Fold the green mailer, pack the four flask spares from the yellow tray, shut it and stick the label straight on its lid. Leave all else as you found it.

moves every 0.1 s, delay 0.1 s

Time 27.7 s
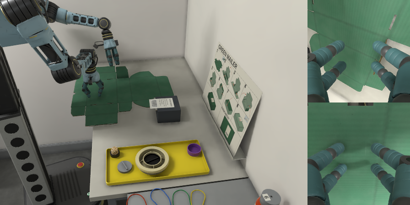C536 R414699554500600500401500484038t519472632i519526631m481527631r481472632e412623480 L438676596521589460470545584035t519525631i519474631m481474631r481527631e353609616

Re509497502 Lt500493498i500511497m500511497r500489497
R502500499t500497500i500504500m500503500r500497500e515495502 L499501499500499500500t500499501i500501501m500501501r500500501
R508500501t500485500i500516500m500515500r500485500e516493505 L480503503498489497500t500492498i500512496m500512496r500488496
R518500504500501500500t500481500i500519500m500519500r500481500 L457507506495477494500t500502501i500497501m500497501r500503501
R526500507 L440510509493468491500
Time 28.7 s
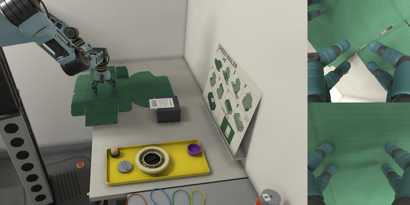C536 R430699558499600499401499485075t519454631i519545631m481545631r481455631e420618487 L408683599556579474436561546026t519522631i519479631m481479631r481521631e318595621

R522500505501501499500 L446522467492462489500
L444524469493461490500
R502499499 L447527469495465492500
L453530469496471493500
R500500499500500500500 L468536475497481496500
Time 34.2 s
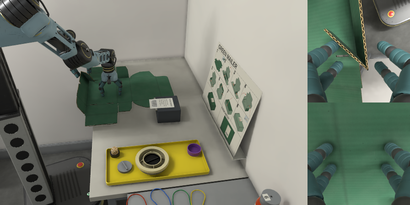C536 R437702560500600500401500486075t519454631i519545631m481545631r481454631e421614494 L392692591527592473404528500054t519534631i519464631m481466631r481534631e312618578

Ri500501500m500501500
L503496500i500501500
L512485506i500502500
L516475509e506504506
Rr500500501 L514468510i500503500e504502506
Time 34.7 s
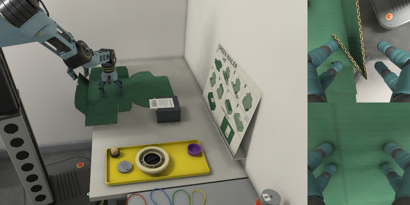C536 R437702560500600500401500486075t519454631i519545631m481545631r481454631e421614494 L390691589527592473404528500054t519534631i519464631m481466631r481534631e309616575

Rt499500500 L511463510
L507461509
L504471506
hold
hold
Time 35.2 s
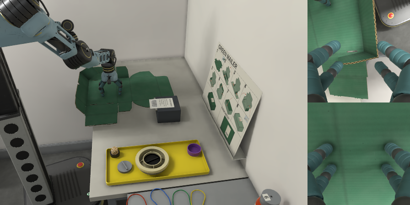C536 R437702560500600500401500486075t518454631i519546631m481546631r481454631e421614494 L394676592527592473404528500052t519534631i519466631m481466631r481534631e309616578

L501500500
hold
L501500500
hold
Rt501500500
L502501500
hold
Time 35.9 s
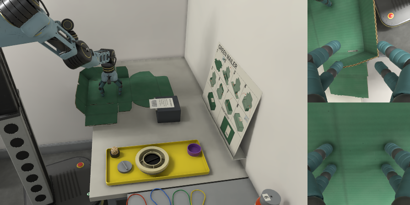C536 R437702560500600500401500486075t518454631i519546631m481546631r481454631e421614494 L394675592527592473404528500052t519534631i519466631m481466631r481534631e309616579

hold
hold
R500499497 L512500491504497505500t500495501i500505500m500505500r500495500
R501490495501501501500t500507500i500494500m500494500r500506500e510504487 L522499482508493511500
R507486485506508505500t500513500i500488500m500488500r500512500e515510463 L530497475512491514500t500495500i500505500m500505500r500495500
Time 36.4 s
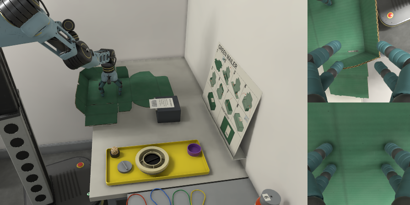C536 R437702560500600500401500486075t519454631i519546631m481546631r481454631e421614493 L396676591524594475403525499048t519532631i519468631m481468631r481533631e310617579

R514486472513517511500t499512500 L531497472513490515500t500496500i500505500m500505500r500495500
R519489461518523514500t500512500i500488500m500488500r500512500 L531499472514490515500t500492498i500511497m500512497r500488497
R520489458520524515500t500505500i500494500m500494500r500506500 L529505473513491514500t500498500i500503500m500502500r500497500
R521489459520524515500t500505500i500495500m500495500r500505500 L521524481510493510500
R521490460520524516500t500501500i500499500m500499500r500501500 L512544489505496506500i500497501
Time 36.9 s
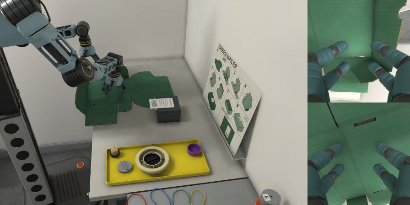C536 R443696548486596524402483511046t519470631i519532631m481532631r481468631e427620469 L410677580504600497401503487032t519525631i519476630m481477630r481524630e329626575

R521491460519525516500t500512497i500481495m500481495r500519495 L504559496
R520491460520525516500t500501500i500497500m500497500r500504500 L500561499
R519490460520525515500t500510498i500484496m500484496r500516496 L498549500
R520490459520525515500t500496502i500506502m500506502r500494502 L498533500500500498500
R520491459520525515500t500496501 L497517500501500493500
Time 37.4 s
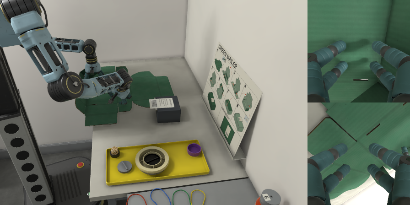C536 R452691531480580557419453536026t519478630i519520629m481520629r481480629e422620444 L412700579499600500401499485036t519526631i519474631m481474631r481526631e337627573

R520491459520525515500i500508502m500508502 L496507499502500488500
R519491460520525515500 L495505499502500484500
R518492463519524514500 L495505500502500482500
R513495475513517510500 L496506500502500482500
R507498488 L496506500503500482500
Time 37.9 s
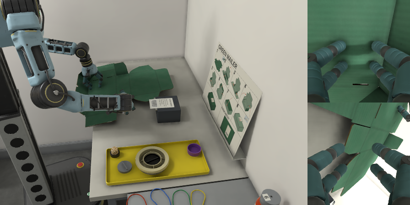C536 R461687515491555583449426543038t519473631i519527631m481527631r481473631e412619432 L411702578519598503403519485036t518526631i519474631m481474631r481526631e329626573

R503499497 L496506500503500482500
L497506500502500483500
L498506500501500489500
hold
Lt500501501m500501500
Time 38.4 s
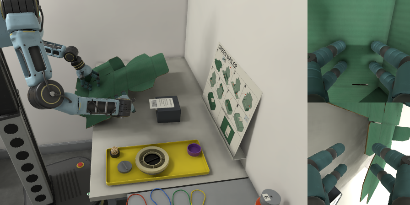C536 R462686513493552585452423543038t519473631i519527631m481527631r481473631e410619431 L410702578541591507410542486036t518525631i519473631m481473631r481525631e318622571

Li500501500r500502501
Lt500502501
L502505501500500499500
Lm500502500
R501501502 Lr500502501
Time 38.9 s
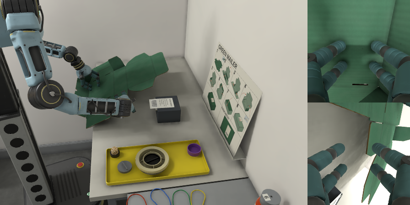C536 R462686513493552585452423543038t519473631i519527631m481527631r481473631e410619431 L410702578542591507410542486036t518526631i519473631m481473631r481526631e317622571

R502502503 Lr500502501
hold
Lt500502501i500501501r500503501
hold
hold
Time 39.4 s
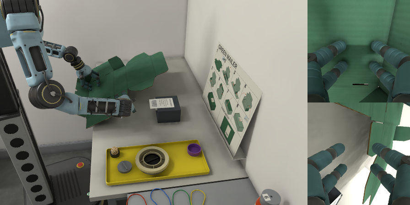C536 R462687513493552585452423543038t519473631i519527631m481527631r481473631e411619432 L410702578542591507411542486036t518526631i519474631m481474631r481526631e317621571

R497501514499496500500t500505500i500495500m500495500r500506500
R494501527497492500500 Lm500499500
R492500536495489501500t500505500i500495500m500495500r500506500 Lr500503500
R492498535492489501500t500505500i500495500m500495500r500506500 Lt501502501
R492494526488489500500t500505500i500495500m500495500r500506500
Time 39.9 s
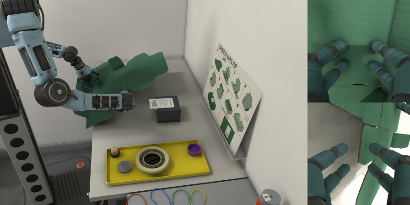C536 R460687522485555582449425541028t519478631i519522631m481522631r481478631e414620436 L410702578542591506411542486036t518526631i519474631m481474631r481526631e317621571

R493491516484489500500t500505500i500495500m500495500r500506500
R494489509481489500500t500505500i500495500m500495500r500506500
R496489506481490500500t500505500i500495500m500495500r500506500
R498493504487493500500t500505500i500495500m500495500r500501500 Li500500499r500501501
R499496502t500499500i500495500m500495500 Lr500500501
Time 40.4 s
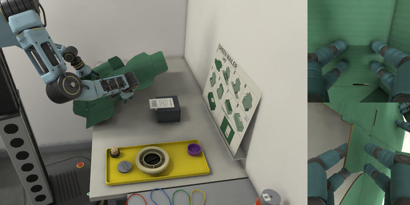C536 R456683528473574562441437550014t519485631i519515631m481515631r481486632e423618439 L410702578542590506411543486036t519526631i519474631m481474631r481528631e317621572

Rt500499500i500495500m500495500 Lt500502500r500499500
R500500501i500495500m500495500
R501501501500500500500i500495500m500495500 Li500500501r500498500
Ri500495500m500495500
Rt500501500i500497500m500497500r500502500
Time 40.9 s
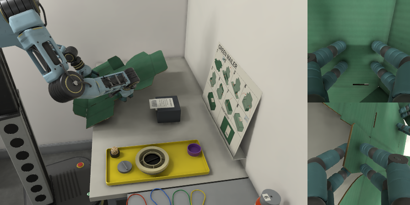C536 R456683528472575559440438551009t519484631i519508631m481508631r481485632e425617440 L410702578542590507411543486036t519526631i519474631m481474631r481528631e317621571

R500500501499501499500t500512495i500485492m500485492r500519492 L501505501500500501500r500497500
R499500501497503496500t500523489i500472480m500472480r500533481 L502505501499500504500i500499501
R497501502494505493500t500528483i500465470m500465469r500540470 L503505501499500508500m500500501
R496501503492507491500t500525485i500467472m500466471r500538471 L503505501498500511500r500497500
R495502504492508490500i500468473m500467472 L504505501498500512500r500497500
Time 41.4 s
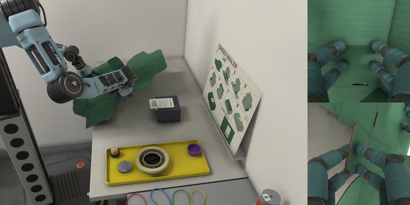C536 R455683529479580557439444556000t519489629i519502628m481502628r481489630e424617439 L410702578537593506408538486037t519527631i519474631m481474631r481527631e318622571

R494503504492509489500m500468473 L503505501498500512500r500497500
R493504504493509489500 L503505501498500513500
R492506504496508487500 L503505501498500513500m500499501
R491508504498506486500 L503505501498500513500r500501500
R490509503500504485500 L502505501498500513500t500499500m500498501
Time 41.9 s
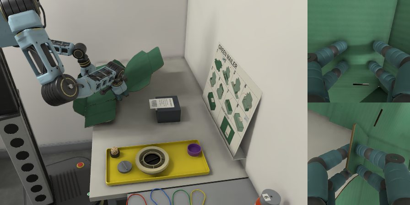C536 R453685529500587549439461569000t519489629i519502628m481502628r481489630e420618437 L411702578520598503403521485037t519528631i519475631m481475631r481524631e326625572

R489510503501504485500 L502505501498500513500i500497501r500502500
R488511503501504484500 L502505501498500512500
R488512502501504484500i500469475r500538471 L502505500498500511500t500498500i500496501m500497501
R491509493501503485500 L502504492498500508500
R494506483501502487500 L503503482i500496501
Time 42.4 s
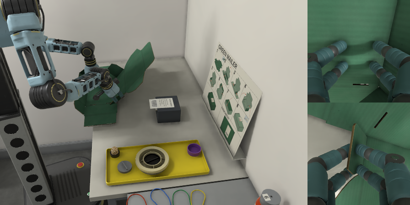C536 R449689530522584549436475572000t519489629i519502628m481502628r481489630e411621436 L412702578502600501401502485037t518528631i519475631m481474631r481526631e336627573

R497503475500501488500 L503503474t501498500
R498502472500500488500 L503503470i500497501r500501500
R499502470500499487500 L503503470t501499501i500498501
R500502471500500487500 L503503471
R499503471500500487500 L502503472
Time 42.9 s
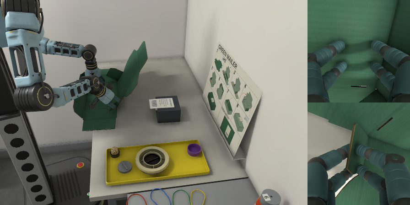C536 R448690519537579549432487572000t519489629i519502628m481502628r481489630e402618428 L414702567500600500401500485037t519525631i519472632m481472632r481526631e339628569

R500503472500501487500 L503504472500499500500t500501500i500500501
R500504472500500487500 L503504472i500501500m500501499
R500504471500500487500 L503504471t500502500
R501504471499501487500 L502504471t500502500i500502500m500502499
R501504471499501487500i500469475r500538469 L502504471i500502500
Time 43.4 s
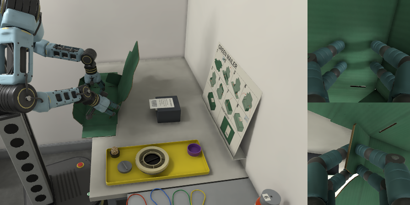C536 R449691506550571550431499572000t519489629i519502628m481502628r481489630e392614421 L416702555501600500401501484037t519525631i519472632m481473631r481527631e342627563

R501505471499501487500 L502503472t500502501
R501505473499501487500 L502503474r500499500
R499505481498502486500 L501503482t500503500i500503499
R497505491496503484500 L500502492t500503500
R496505498494504484500 L500494500i500503499
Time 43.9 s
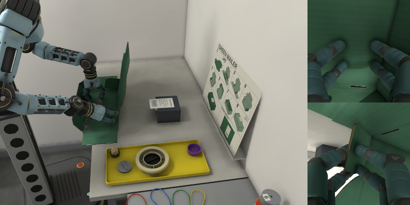C536 R449692496563560549432512572000t519489629i519502628m481502628r481489630e375612423 L417702544501600501401501484036t519525631i519473631m481474631r481526631e345627557

R494505500494504485500 L501482504t500509501i500496500m500494500r500507500
R494504501495503489500m500469475r500539469 L507464505t500507500i500494500
R496503500 L512450505i500493500m500494500r500507500
R499502500 L513442507500501499500t500513500i500483500m500485500r500515500
Rm500471476r500540467 L508443511500501497500t500520500i500477500m500478500r500522500
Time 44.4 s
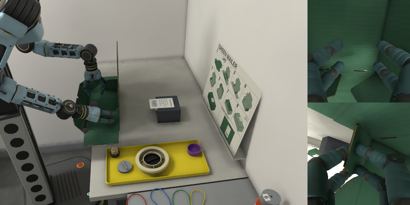C536 R447693495574551544438527573000t519489629i519503628m481501628r481488631e354613451 L420688546501600500401501484049t519534631i519469631m481468631r481532631e344627557

L490458523501500492500
R501501499498501500500 L472475537502500487500
R500501500 L458487546503500483500
L457490545503500483500
L470493531503500488500
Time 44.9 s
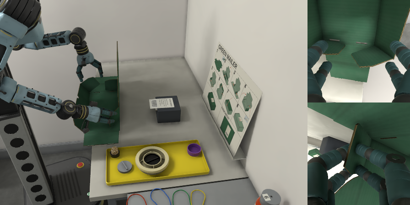C536 R447693495574551544438527574000t519489629i519503628m481501628r481488630e354613451 L412674559518598502403518484090t519553631i519447631m481448631r481553631e330626563

L486496515m500499500
Rm500471477
hold
hold
hold
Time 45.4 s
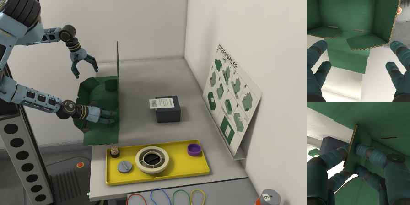C536 R447693495574551544438527574000t519489629i519503628m481501628r481488630e354613452 L407672565525597504405526485090t519553631i519447631m481447631r481553631e317621568

L486508514501501493500
L473516528502501487500e452470518
L462522537502501482500e441457524
L462524538502501481500e448455523
Rm500472478r500541466 L467533532503502480500
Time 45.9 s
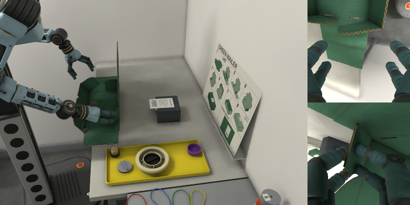C536 R447693495574551544438527574000t519489629i519503628m481501628r481488630e354613452 L398678574540591506410540486090t519553631i519447631m481447631r481553631e304613573

L474542524503502480500
L481551515503501480500
L486553508503501481500
Re502500497 L491538503502501487500
Re504501493 L496519500
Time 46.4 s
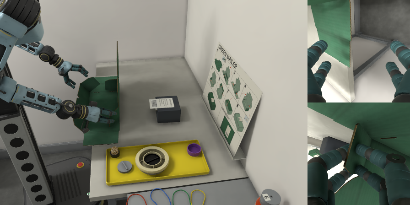C536 R447693495574551543438527574000t519489629i519503628m481501628r481488630e354613452 L388697583566575508426566490090t519553631i519447631m481447631r481553631e295605575

Re505501490
Re504501491
R501503499499500498500 L499513501501500496500
R499506499499500495500e499502512 L496534502502500489500
R498508499499500492500e498503520 L494549503502500486500
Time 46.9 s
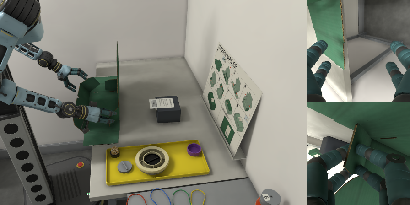C536 R447693495574550544438527574000t519489629i519503628m481501628r481488630e355613447 L387702583570571508430571492090t519553631i519447631m481447631r481553631e297607573

R497510499499500492500 L494551502501501487500
R499509499499500494500t500523486m500472479r500541465 L498546501501501491500
Rt500524485i500468473m500470474r500539470 L501540501
L511528501
R500507499 L522515502
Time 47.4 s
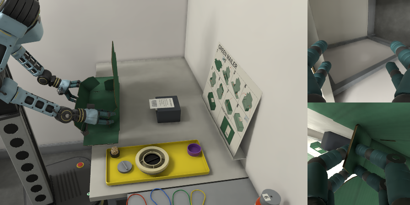C536 R446694495578543545440532574000t519489629i519502627m481499627r481487631e355614453 L386722584581558509443582494090t519553631i519447631m481447631r481553631e313619570

L529503502
L530496503499500501500
L523488502
L513480501498500500500
L505474498495500501500
